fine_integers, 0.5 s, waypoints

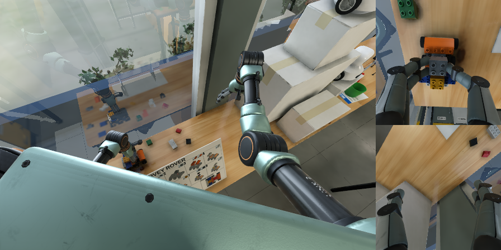R 614 -90 334, 0 0 -100, 0 100 0, 126, tips 0 -75 146, 12 74 147, -12 74 147. L 309 382 88, 2 2 -100, -78 -63 -3, 25, tips 0 21 145, 12 -21 146, -12 -21 146. Base. Camera 117 17 928, 47 11 -87, 24 -97 0
61430,-9003,33407,-6,-31396,20,12610,0,-7489,14558,1152,7363,14674,-1151,7363,14674,30915,38209,8760,-28126,13436,-208,2525,0,2098,14457,1152,-2140,14634,-1151,-2134,14601,0,0,0

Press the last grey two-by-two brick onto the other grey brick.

61436,-8998,33399,-5,-31404,3,12610,0,-7487,14560,1151,7360,14675,-1152,7360,14675,30968,38204,7403,-28032,13386,-223,1032,0,-581,13187,1151,143,13741,-1152,55,13714,4,-2,-1
